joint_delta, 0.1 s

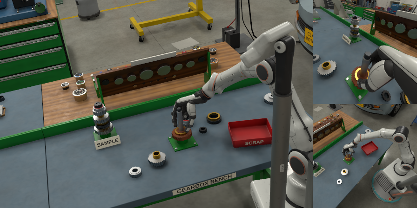R joints -24 28 98 49 40 -63, 586 415 98, -27 32 -91, 76 65 0, 32, tips 21 30 176, 21 103 178, 9 62 105, -14 57 94, -31 55 85. Torso joints 516. Base. Camera -1033 524 1249, 85 0 -53, -8 -99 -12

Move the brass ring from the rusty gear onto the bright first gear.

R498502501505496498500t500500500i501499500m500500499r500500500l501500500 B500500500
